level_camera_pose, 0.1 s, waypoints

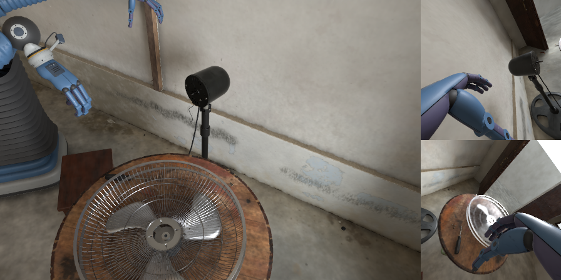R -385 608 698, 2 100 1, 84 -1 -54, 54, tips 15 3 143, 23 72 142, 6 72 142, -10 72 137. L -261 608 1274, 20 97 -11, -98 20 -5, 116, tips 15 27 139, 23 -111 142, 6 -111 142, -10 -112 137. Camera 1616, 3 73 68, 100 -5 0
R404652425502600501584499446054t500500500i500500500m500500500r500500500 L435652569520597489402520495116t500500500i500500500m500500500r500500500

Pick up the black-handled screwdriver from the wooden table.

R406657423502600501574499433048t500505501i500499500m500499500r500499500 L439656563521597489402521495116
